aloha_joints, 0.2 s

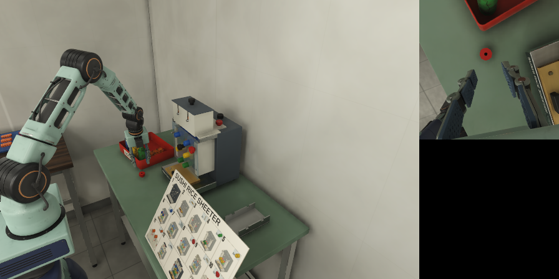R joints -32 44 8 98 0 29 134, 458 364 114, 7 17 -98, 99 -12 5, 50. Torso joints 433. Base. Camera 137 -758 841, 47 74 -48, 84 -54 0
[-0.562, 0.768, 0.131, 1.714, 0.005, 0.502, 2.331, 0.37, 0.433, 0.000, 0.000, 0.000]

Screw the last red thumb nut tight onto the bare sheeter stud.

[-0.677, 0.903, 0.061, 1.502, -0.031, 0.684, 2.402, 0.37, 0.433, 0.000, 0.000, 0.000]
